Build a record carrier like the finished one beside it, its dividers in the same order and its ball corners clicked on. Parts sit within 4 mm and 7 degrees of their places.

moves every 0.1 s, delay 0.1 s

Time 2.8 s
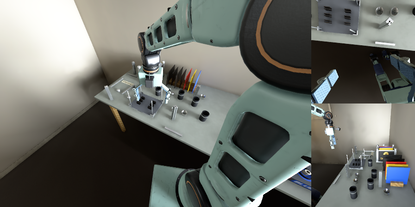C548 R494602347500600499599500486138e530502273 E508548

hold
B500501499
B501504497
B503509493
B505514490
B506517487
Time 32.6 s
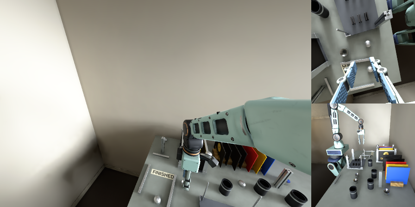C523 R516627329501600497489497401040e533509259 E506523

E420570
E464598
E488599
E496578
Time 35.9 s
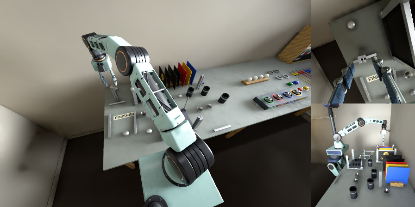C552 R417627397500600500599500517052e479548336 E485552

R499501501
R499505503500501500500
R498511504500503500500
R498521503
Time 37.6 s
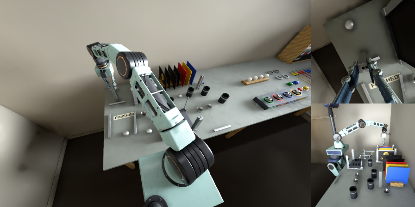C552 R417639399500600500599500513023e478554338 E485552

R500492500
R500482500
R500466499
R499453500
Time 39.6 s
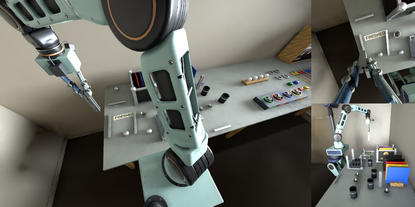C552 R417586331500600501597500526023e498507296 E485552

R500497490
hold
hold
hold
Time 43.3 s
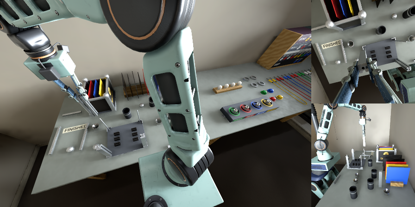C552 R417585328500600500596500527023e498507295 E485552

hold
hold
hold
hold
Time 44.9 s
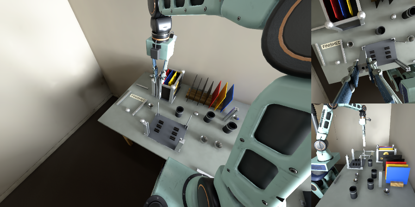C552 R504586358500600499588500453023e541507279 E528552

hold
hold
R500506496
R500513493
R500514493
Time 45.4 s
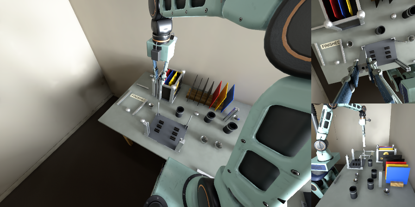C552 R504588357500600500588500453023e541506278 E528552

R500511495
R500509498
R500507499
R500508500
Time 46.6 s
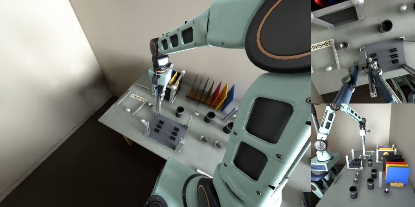C552 R504621355500600500588500453023e541510286 E528552

R500531499
R500523499
R500517499
R500513499
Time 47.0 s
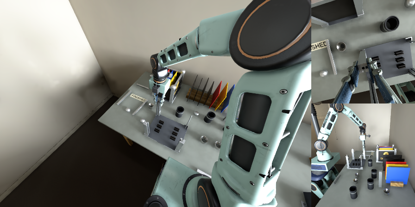C552 R504633355500600500588500453023e540513291 E528552

R500511499
R500506499
hold
hold
R500501499500500500516
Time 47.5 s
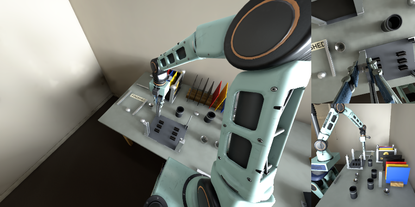C552 R504635355500600500588500453023e540514292 E528552

hold
hold
hold
hold
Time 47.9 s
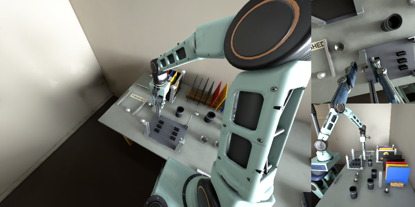C552 R504635355500600500588500453039e540514292 E528552

hold
R500495500
R500486500
R502473500
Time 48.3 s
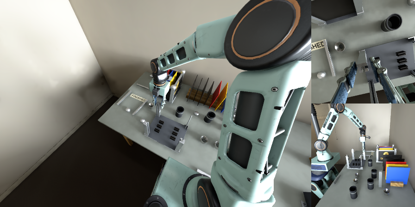C552 R504633355500600500588500453039e540513291 E528552

R506459499
R518459498500500500512
R536473497
R551489496
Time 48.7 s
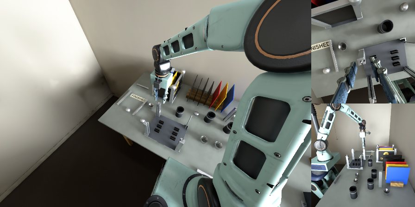C552 R512617355500600500588500453046e543508281 E528552

R560500495
R561505495
R563506496500499499500
R561506496e518499494
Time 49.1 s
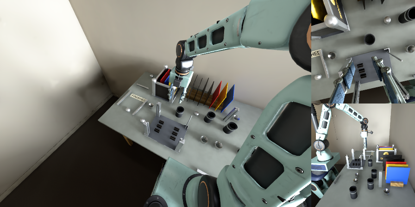C552 R535618353499600500588501453052e550506275 E528552

R563506494
R562506495
R561505495
R563505495
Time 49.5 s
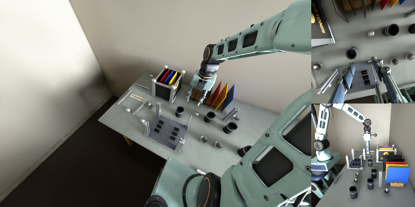C552 R562620350499600500589501454052e558506274 E528552

R563506495499499499500
R562506495
R562506495
R562505495
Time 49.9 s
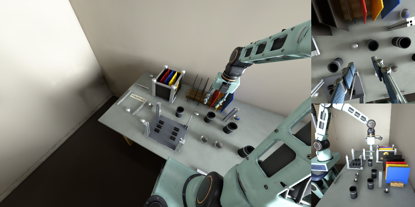C552 R593623348499600499589500455052e568510276 E528552

R562506495
R560506496
R559505495501499499500
R549504496
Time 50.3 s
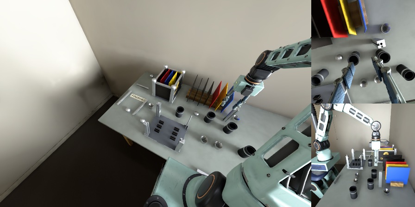C552 R617625346499600500589501455052e580516278 E528552

R533503497500500499500e518511501
R518502499
hold
hold
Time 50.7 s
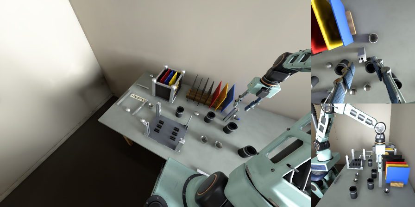C552 R630627345500600500590500455052e585519279 E528552

hold
R500500500
R500501501
R500505504
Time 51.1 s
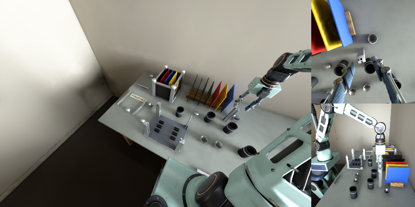C552 R630627345500600500590500455052e585519279 E528552

R499512506500499500500
R499522506
R500528504
R500524501
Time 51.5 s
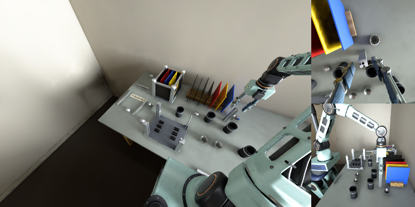C552 R629635347500600500590500456052e587523282 E528552

R500515500
R500506500
hold
hold
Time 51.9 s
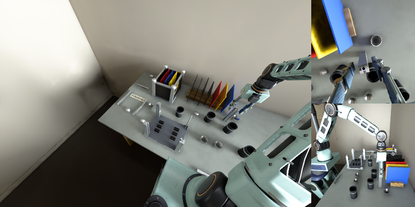C552 R629639347500600500590500456052e588524283 E528552

R500500499500500500460
R500500499500500500460
R500500500500500500460
R500500500500500500460
hold
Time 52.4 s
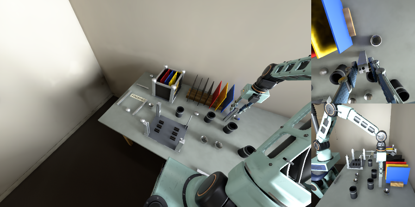C552 R629639347500600500590500456023e588524283 E528552

R500500500
R500499500
R500492500
R500481500
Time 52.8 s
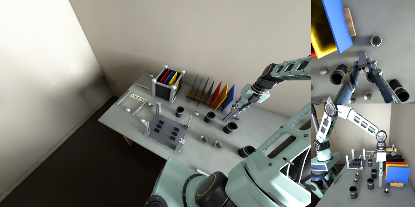C552 R629639347500600500590500456023e588523283 E528552

R500464500
R500450500
R499441500
R495441499
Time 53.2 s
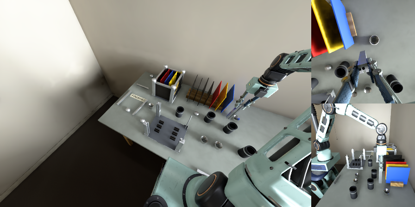C552 R629618347500600500590500456023e583517278 E528552

R481450496
R465460494
R451472491500501500500
R444483489
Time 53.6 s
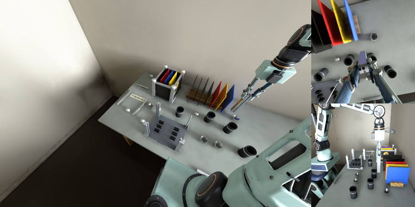C552 R619601345501600500590500456023e571509271 E528552

R442489489
R442489490
R441488489500501501500
R441488489
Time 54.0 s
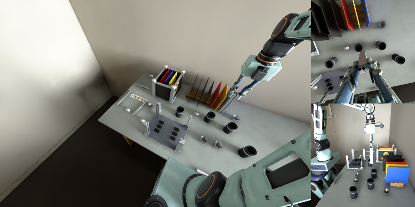C552 R593596340501600500589499455023e556502261 E528552

R442488489499501501500
R443489490499501501500
R444489490
R447489490500501501500
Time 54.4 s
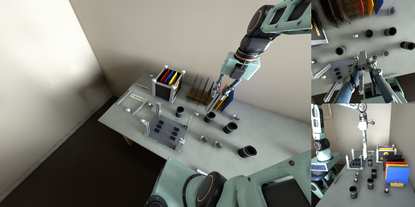C552 R568591335501600500589499454023e544499251 E528552

R461492493
R476495496
R490498498
R497499500
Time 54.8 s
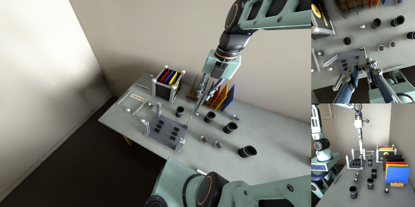C552 R553588333500600500588500453023e540499247 E528552

hold
hold
R498502497500500499500
R496504494
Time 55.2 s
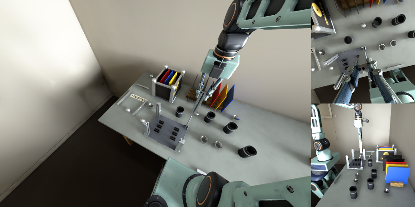C552 R553588333500600500588500453023e540499247 E528552

R496508494
R498511497499500500500
R499511499
R499508500
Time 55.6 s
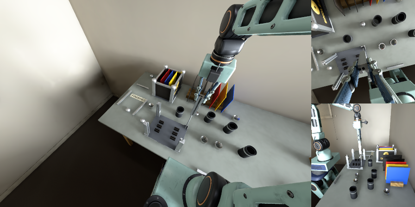C552 R551592331501600499588499453023e540499247 E528552

R500508499
R500511499
R500518500
R500526500
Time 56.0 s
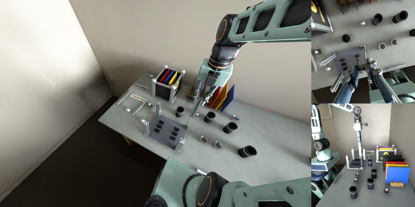C552 R551597331501600499588499453023e541499248 E528552

R500536500
R500544500
R500546500
R500543499
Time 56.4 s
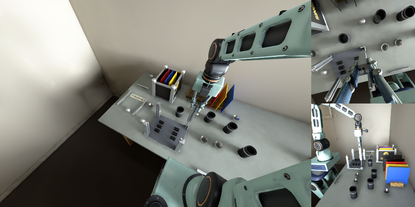C552 R551614330501600499588499453024e546500256 E528552

R500538499
R500531499
R500523499
R500517499
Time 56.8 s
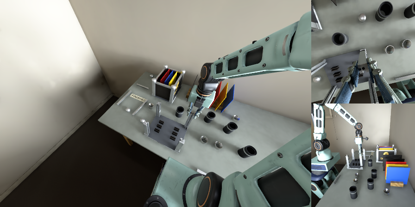C552 R551629330501600500588499453023e551502264 E528552

R500513499e509504509
R499511499
R500506499
hold
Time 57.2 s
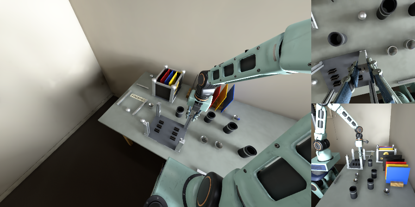C552 R551635330501600499588499453024e553503267 E528552

hold
R500501499500500500516
hold
hold
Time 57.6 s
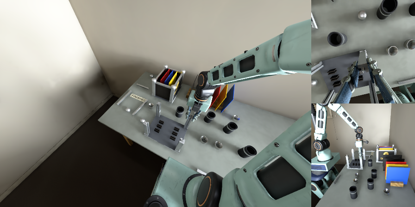C552 R551635330501600499588499453026e553503268 E528552

hold
hold
hold
R500495500
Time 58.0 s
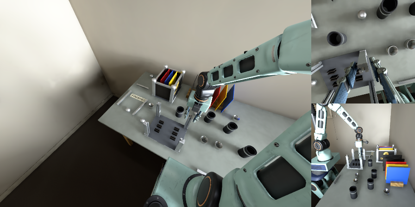C552 R551635330501600499588499453040e553503267 E528552

R500488500
R500475501
R501461502
R506459508500500500484
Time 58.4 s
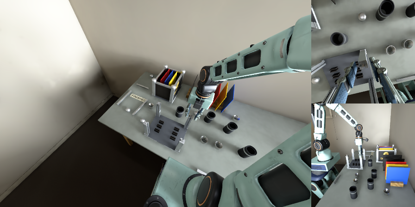C552 R551624331501600500588499453040e549501260 E528552

R512468518
R515482523
R513494520
R512501517
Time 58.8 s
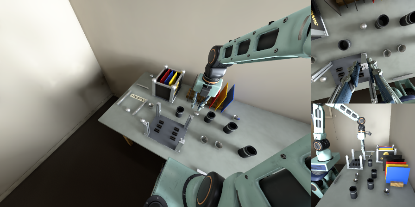C552 R557615339501600499588499453024e551502262 E528552

R514504520
R520506529
R528507539
R534508545
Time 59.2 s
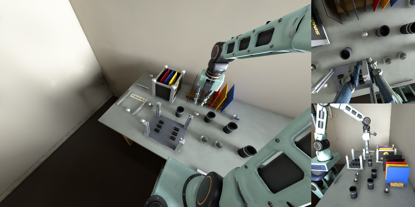C552 R566617351501600499588499453024e559506274 E528552

R536508545
R538508544
R540508543
R541508542501499500500
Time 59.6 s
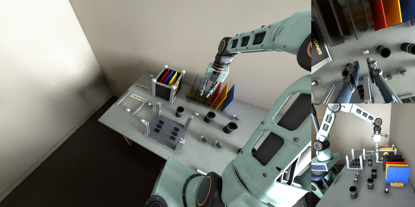C552 R584621372500600499588499453024e570518290 E528552

R542508541
R541508540
R540507537
R533505530
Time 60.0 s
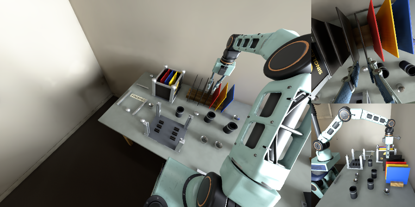C552 R600624387500600499589500454024e578536305 E528552

R523504520
R513502511
hold
hold
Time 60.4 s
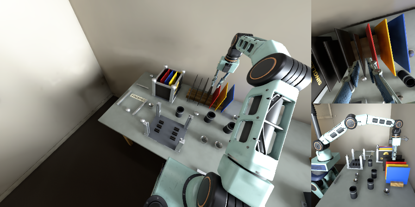C552 R607626393500600499589500454024e580545310 E528552

hold
hold
R500503507
R499507513499501499500
